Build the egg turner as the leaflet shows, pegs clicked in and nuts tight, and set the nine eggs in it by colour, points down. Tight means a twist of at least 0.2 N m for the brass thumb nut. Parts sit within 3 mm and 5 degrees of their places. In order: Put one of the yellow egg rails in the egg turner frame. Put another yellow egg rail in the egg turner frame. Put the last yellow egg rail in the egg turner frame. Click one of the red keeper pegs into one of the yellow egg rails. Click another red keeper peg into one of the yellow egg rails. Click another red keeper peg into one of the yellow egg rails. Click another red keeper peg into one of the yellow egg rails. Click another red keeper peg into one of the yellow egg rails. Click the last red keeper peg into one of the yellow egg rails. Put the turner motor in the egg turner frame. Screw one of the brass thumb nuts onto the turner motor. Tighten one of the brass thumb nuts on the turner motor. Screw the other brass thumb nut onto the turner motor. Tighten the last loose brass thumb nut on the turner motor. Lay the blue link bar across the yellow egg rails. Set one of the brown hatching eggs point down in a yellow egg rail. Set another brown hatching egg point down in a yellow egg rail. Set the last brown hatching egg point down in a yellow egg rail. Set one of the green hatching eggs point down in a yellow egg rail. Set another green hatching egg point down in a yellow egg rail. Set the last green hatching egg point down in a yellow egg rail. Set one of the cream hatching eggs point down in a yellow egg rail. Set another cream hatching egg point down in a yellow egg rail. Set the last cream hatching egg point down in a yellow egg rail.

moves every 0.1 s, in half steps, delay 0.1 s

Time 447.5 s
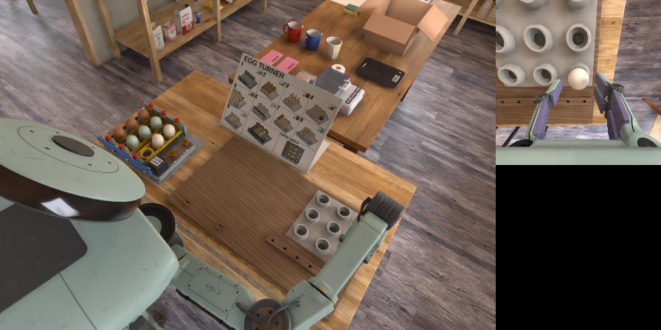C554 R587724335500600500579500438057e521682277

R499544498
R499550498
R502536499
R500520500
hold
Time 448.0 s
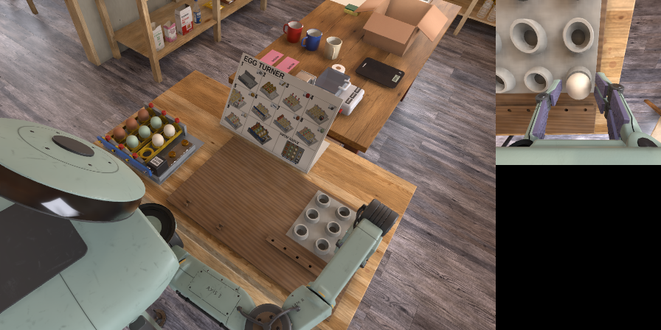C554 R587734335500600500579500438057e521686275

R500500500
R500500500500500500482
hold
hold
hold
hold
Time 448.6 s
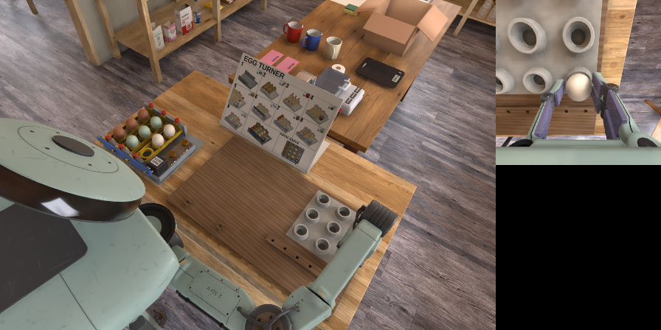C554 R587734335500600500579500438043e521686275

hold
hold
R500500500500500500497
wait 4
R500478500
R497454500
R484424509
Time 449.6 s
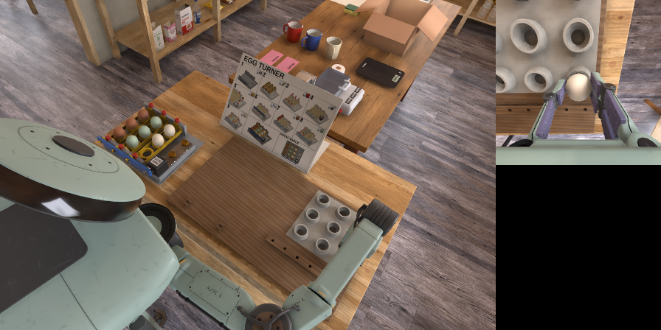C554 R588731335500600500579500438041e521686275

R465412520
R440422537
R418446547
R404468555500498500500
R401484558
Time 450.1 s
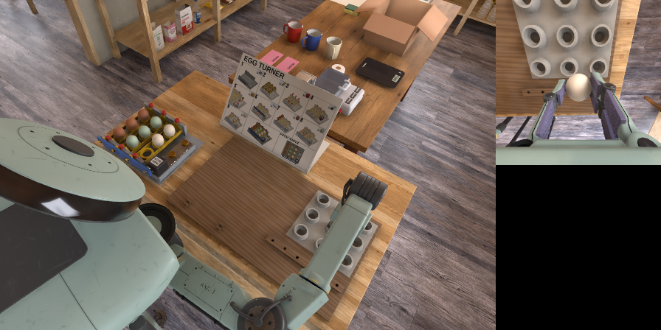C554 R573713343500600500579500438041e518675276

R400494560
R396498561
R398500560
R399500559501498502500
R399502562
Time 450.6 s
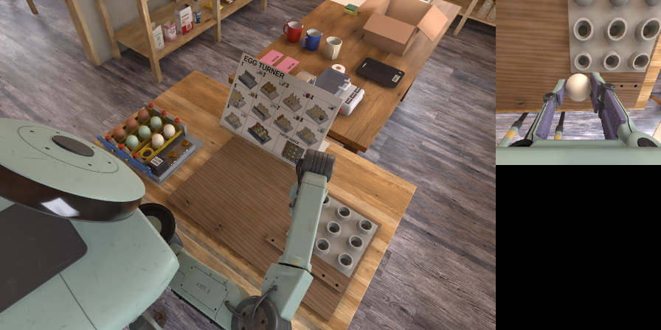C554 R547712358501600500579499439041e516670275

R397502563
R396500564
R398500560502498503500e526494546
R396500561e537506554
R396502561e537500564
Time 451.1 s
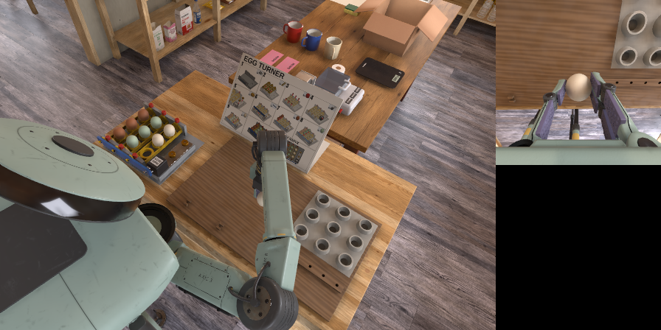C554 R521712374501600500580499440041e518665283

R397500563e541500579
R399500562501498502500e538496589
R399500562e537500602
R398500560e534504614
R398500560e529510625
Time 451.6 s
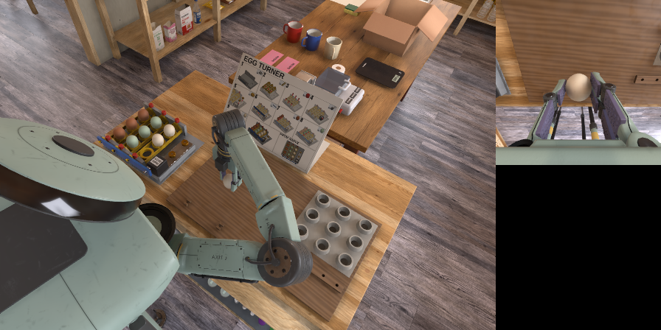C554 R494712390501600500581500441041e528664304

R400500560e520510632
R399500562501498502500e504498634
R398500560e493500636
R396500561e484508643
R396500561e471510640
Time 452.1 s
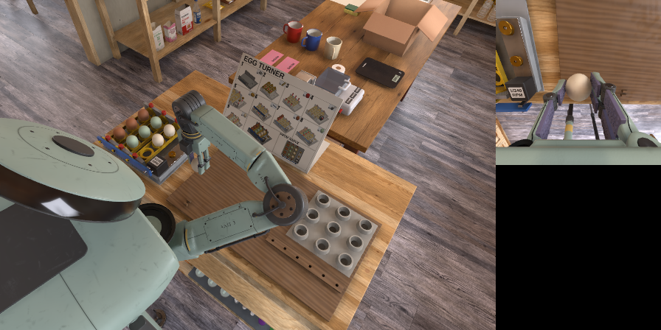C554 R468712405501600500581500442041e531664338

R399500562501498502500e461510633
R398500560e447510631
R399502562e438496612
R399504562e430504608
R400508560e428516605
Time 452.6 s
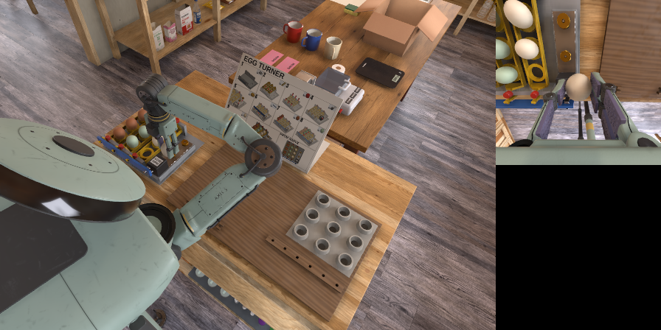C554 R441712421500600500582500442041e520665373

R404520558501498502500e427518593
R415538553e433514574
R432552542
R459556525
R485548511
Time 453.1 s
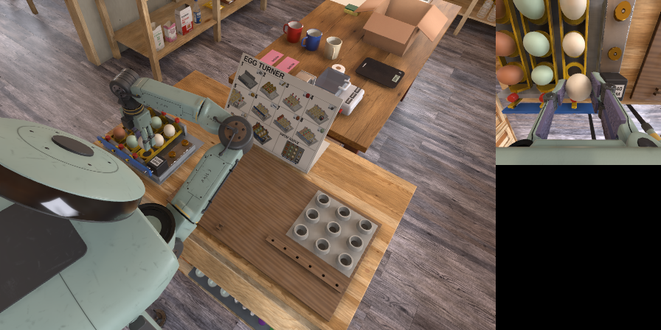C554 R419721433500600499582499443041e502669395

R500530503
hold
hold
hold
hold
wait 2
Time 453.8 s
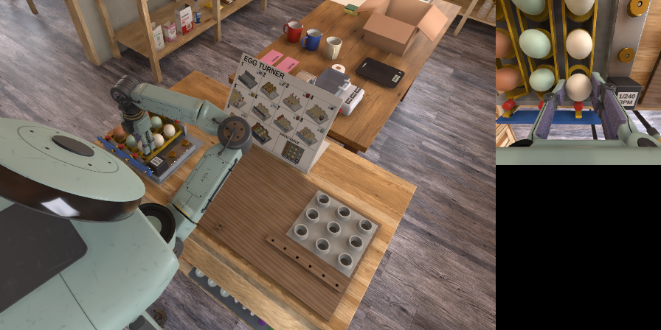C554 R419726434500600500582500443041e501671397

R501516502
R501532502
R500536500
R500524500
R500514500
R500508500
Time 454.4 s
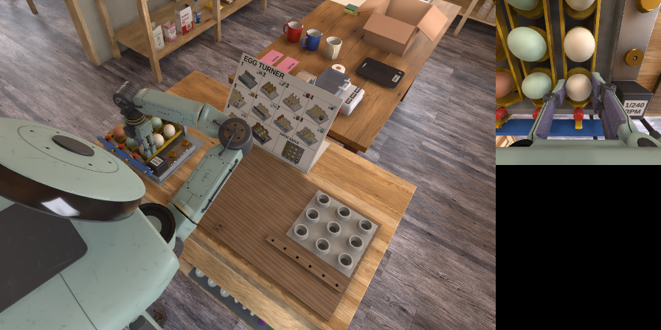C554 R419732434500600500582500443041e502674397

hold
R500502500500500500509
hold
hold
hold
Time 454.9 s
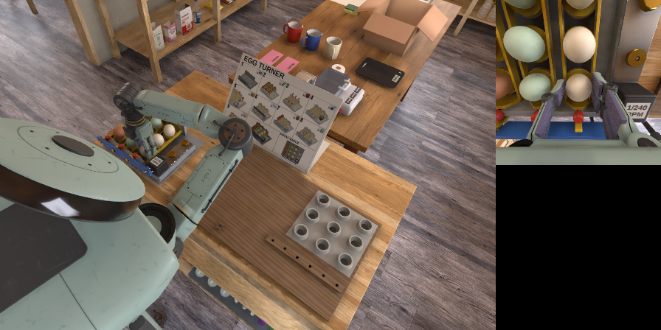C554 R419733434500600500582500443048e502674398

R500500500
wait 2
R500472500
R502444499
R506416498
R514406495499500498530e498466484
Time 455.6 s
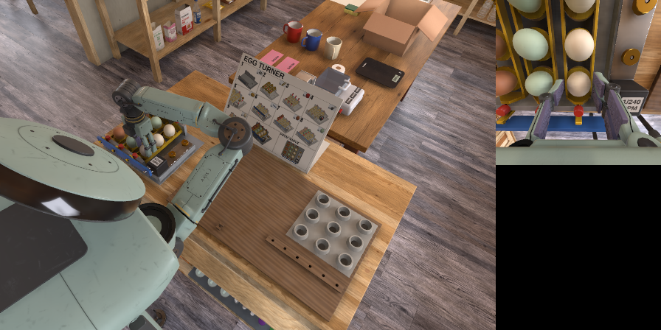C554 R419727434500600500582501443050e501672397

R528406492
R545412484
R565428477
R580448474500500500500
R592468470
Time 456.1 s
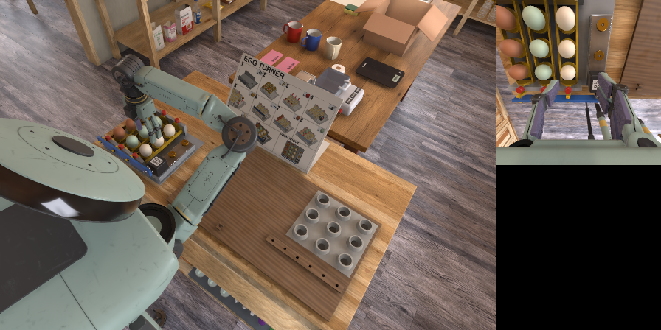C554 R428705431500600500582500443070e505664389

R600482467e566520437
R601494466
R600500467
R601502466
R600500467e547504411
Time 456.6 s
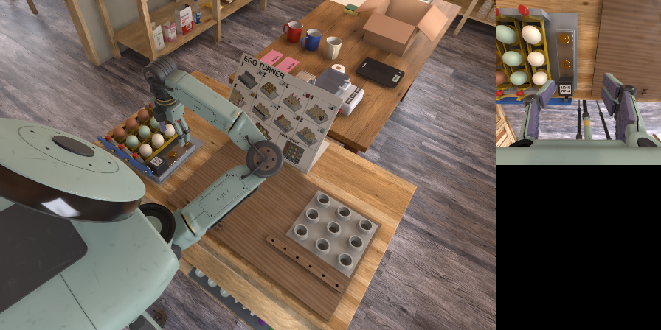C554 R453700423500600501582501443080e522668372

R589500469e536498414
R579500472e528504427
R561502478e517500443
R544502485e508484450
R522500493e500482470
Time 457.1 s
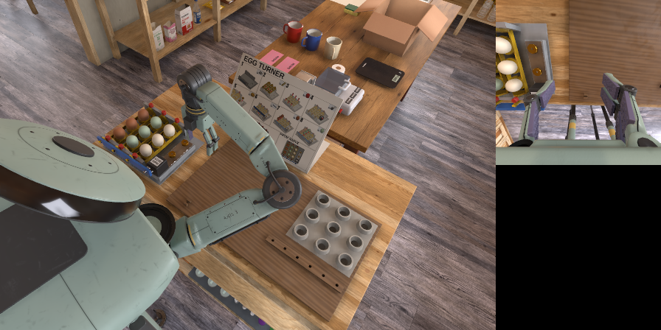C554 R474700415500600501582501443080e531670352

hold
hold
R500500500
hold
hold
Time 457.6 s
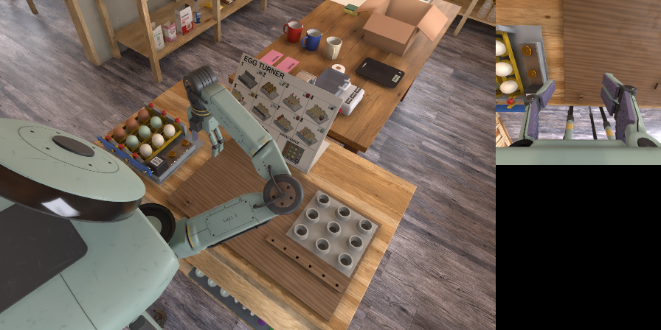C554 R477700415500600500582500443080e531667348

hold
hold
hold
hold
hold
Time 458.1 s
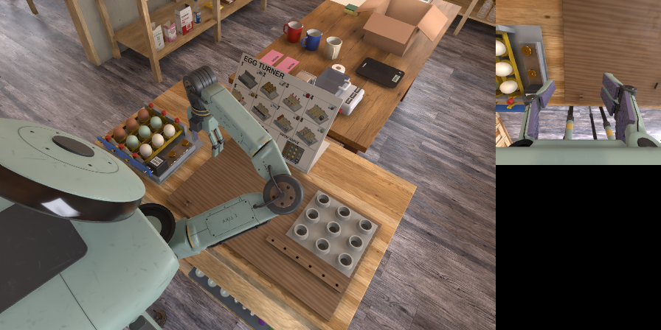C554 R477700414500600500582500443080e531667348

done
